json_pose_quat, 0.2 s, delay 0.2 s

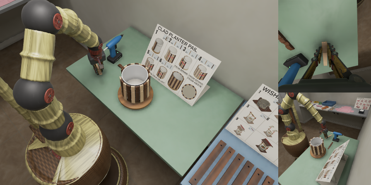R 437 276 30, 6 19 -98, -94 33 0, 19. Base. Camera 23 -472 1001, 40 38 -83, 69 -72 0
{"arm": {"position": [0.437, 0.276, 0.030], "rotation": [0.082, -0.574, 0.813, 0.061], "gripper": 0.019}, "base": [0.000, 0.000, 0.000]}

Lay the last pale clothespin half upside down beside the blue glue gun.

{"arm": {"position": [0.437, 0.276, 0.027], "rotation": [0.054, -0.576, 0.815, 0.039], "gripper": 0.032}}
